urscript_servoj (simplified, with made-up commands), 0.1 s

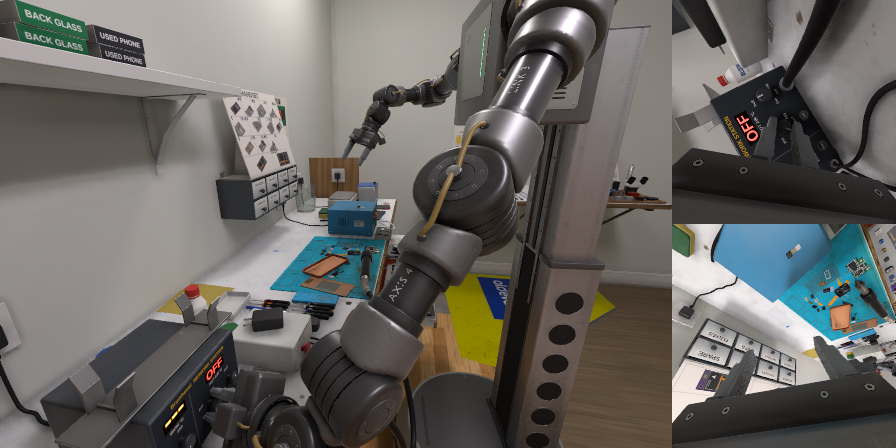R joints 39 80 -47 123 -53 -13 69, 466 -404 399, 48 30 -83, -74 64 -20, 80. L joints 29 38 -45 19 -17 54 84, 568 523 138, 82 -44 -36, 4 67 -74, 20. Torso joints 915. Base. Camera 329 842 528, 16 -94 -30, -99 -16 -3
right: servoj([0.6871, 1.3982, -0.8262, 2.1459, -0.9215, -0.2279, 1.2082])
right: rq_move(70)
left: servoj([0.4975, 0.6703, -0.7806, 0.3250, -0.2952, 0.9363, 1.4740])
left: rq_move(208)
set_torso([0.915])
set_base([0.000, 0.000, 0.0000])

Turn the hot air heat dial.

right: servoj([0.6842, 1.4014, -0.8268, 2.1457, -0.9164, -0.2262, 1.2057])
left: servoj([0.4930, 0.6725, -0.7715, 0.3343, -0.3042, 0.9331, 1.4728])
left: rq_move(231)
